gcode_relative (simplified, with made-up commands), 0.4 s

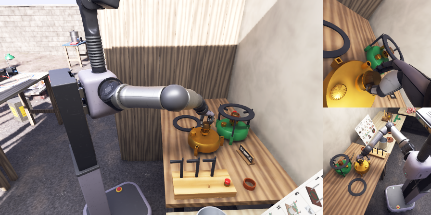R 511 -262 146, 1 0 -100, 100 -1 1, 34, tips 13 16 104, 20 63 106, 5 63 105, -8 34 53. Base. Camera -122 -831 697, 46 75 -48, 85 -53 -1

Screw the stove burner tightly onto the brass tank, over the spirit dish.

G91 G1 X-0.1 Y-0.2 Z-0.4 A-0.2 B0.2 C-44.1 S19.1
M100 (thumb) 0.1 1.6 -0.1
M100 (index) 0.1 -1.6 -0.2
M100 (ring) 0.0 0.1 -1.3
